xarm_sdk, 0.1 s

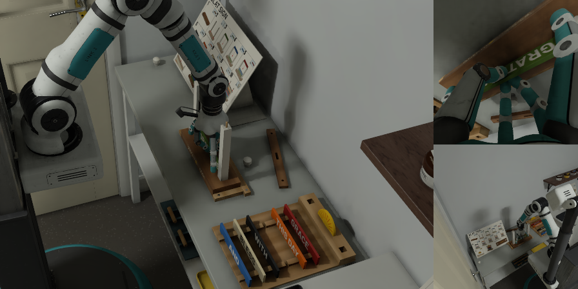R 514 61 67, 0 -2 -100, 100 8 0, 4, tips 0 -9 146, 89 -29 145, 6 8 146, -6 8 147, -89 -29 145. Base. Camera 55 -1212 1360, 26 68 -69, 95 -32 4
arm.set_servo_cartesian([514.1, 61.3, 66.5, -180.0, 1.1, 94.7])
arm.set_gripper_position(22)
arm.move_thumb(0.0, -9.5, 145.6)
arm.move_index(89.5, -29.0, 144.7)
arm.move_middle(5.6, 8.2, 145.6)
arm.move_ring(-6.5, 8.4, 146.5)
arm.move_little(-89.2, -28.6, 145.0)
base.move(0.0, 0.0, 0.0)

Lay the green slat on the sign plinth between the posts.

arm.set_servo_cartesian([513.9, 61.1, 64.0, -180.1, 1.1, 94.7])
arm.set_gripper_position(0)
arm.move_thumb(-1.0, 4.5, 136.6)
arm.move_index(89.2, -28.9, 144.8)
arm.move_middle(-4.3, -4.8, 134.7)
arm.move_ring(0.6, 1.3, 141.4)
arm.move_little(-89.6, -28.9, 144.8)
base.move(0.0, 0.1, 0.0)
